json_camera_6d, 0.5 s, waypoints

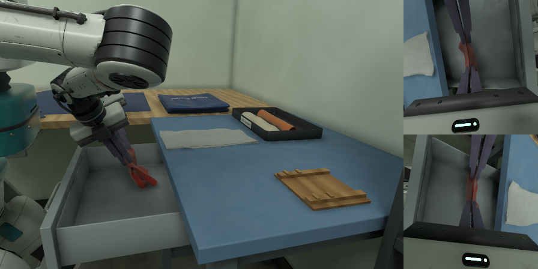R -214 69 747, 25 67 70, 89 -45 11, 4. L -240 38 835, 43 89 14, -89 45 -10, 4. Base. Camera 1087, 3 -95 -31
{"right": {"position": [-0.214, 0.069, 0.747], "rotation": [-0.384, -0.599, 0.703, 0.889, -0.445, 0.106], "gripper": 0.004}, "left": {"position": [-0.240, 0.038, 0.835], "rotation": [0.151, 0.077, -0.985, -0.889, 0.447, -0.102], "gripper": 0.004}, "base": [0.000, 0.000, 0.000]}

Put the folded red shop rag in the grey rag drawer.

{"right": {"position": [-0.243, 0.089, 0.745], "rotation": [-0.358, -0.613, 0.705, 0.914, -0.383, 0.131], "gripper": 0.002}, "left": {"position": [-0.268, 0.059, 0.833], "rotation": [0.169, 0.072, -0.983, -0.914, 0.386, -0.129], "gripper": 0.004}, "base": [0.000, 0.000, 0.000]}
